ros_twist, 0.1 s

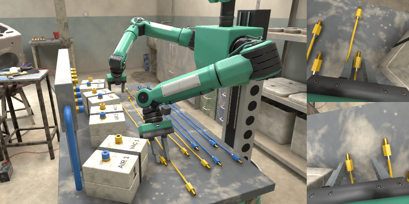R 609 -280 815, 1 -34 -94, -100 -2 0, 68. L 608 473 816, -2 57 -82, 100 3 0, 26. Base. Camera 853 1073 1270, -32 -88 -36, -94 34 -1

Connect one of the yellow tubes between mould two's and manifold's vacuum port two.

right_twist: {linear: {x: -0.005, y: -0.006, z: -0.006}, angular: {x: 0.00, y: 0.00, z: 0.00}}
right_gripper: {position: 0.028}
left_twist: {linear: {x: 0.009, y: 0.004, z: -0.001}, angular: {x: 0.00, y: 0.00, z: 0.00}}
left_gripper: {position: 0.000}
cmd_vel: {linear: {x: 0.000, y: 0.000}, angular: {z: 0.00}}
